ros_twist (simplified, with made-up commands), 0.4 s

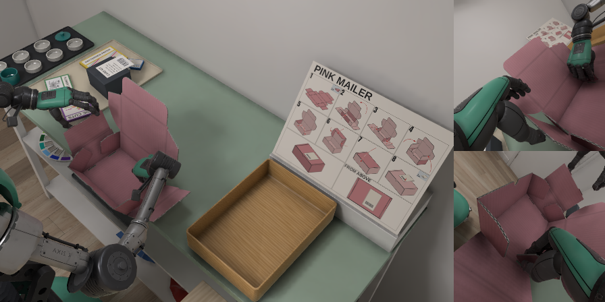R 466 -107 835, 20 1 -98, -7 100 -1, 0, tips 17 38 123, 21 50 126, 5 50 123, -12 53 120, -27 48 109. L 439 139 968, 40 -31 -86, -69 52 -51, 82, tips 15 2 124, 21 -95 126, 4 -95 125, -13 -96 122, -28 -96 107. Base. Camera -13 -837 1947, 49 44 -75, 67 -74 0

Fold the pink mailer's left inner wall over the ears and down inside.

right_twist: {linear: {x: -0.014, y: 0.012, z: -0.056}, angular: {x: 0.00, y: -0.08, z: -0.05}}
right_gripper: {position: 0.000}
right_thumb: {thumb_x: -0.002, thumb_y: 0.000, thumb_z: 0.003}
right_index: {index_x: -0.001, index_y: -0.003, index_z: -0.002}
right_middle: {middle_x: 0.000, middle_y: 0.000, middle_z: 0.000}
right_ring: {ring_x: 0.000, ring_y: 0.000, ring_z: 0.000}
right_little: {little_x: 0.000, little_y: 0.000, little_z: 0.000}
left_twist: {linear: {x: 0.000, y: 0.000, z: 0.000}, angular: {x: 0.00, y: 0.00, z: 0.00}}
left_gripper: {position: 0.082}
left_thumb: {thumb_x: 0.000, thumb_y: 0.000, thumb_z: 0.000}
left_index: {index_x: 0.000, index_y: 0.000, index_z: 0.000}
left_middle: {middle_x: 0.000, middle_y: 0.000, middle_z: 0.000}
left_ring: {ring_x: 0.000, ring_y: 0.000, ring_z: 0.000}
left_little: {little_x: 0.000, little_y: 0.000, little_z: 0.000}
cmd_vel: {linear: {x: 0.000, y: 0.000}, angular: {z: 0.000}}
